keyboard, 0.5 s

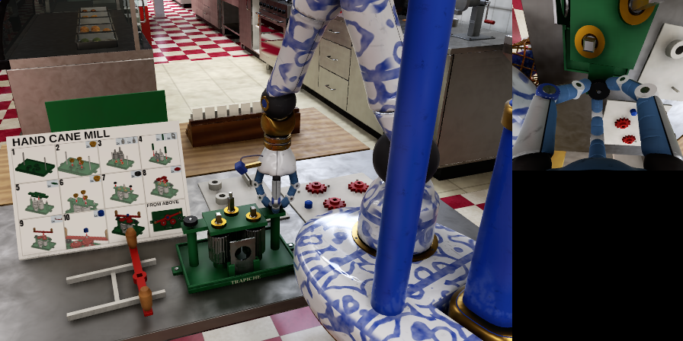R 39 552 936, -1 100 0, 5 0 100, 23, tips 0 -18 145, 19 11 145, -17 9 145. Base. Camera 689, -1 44 90, 100 1 0

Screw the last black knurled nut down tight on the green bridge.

> a2 e64 x15
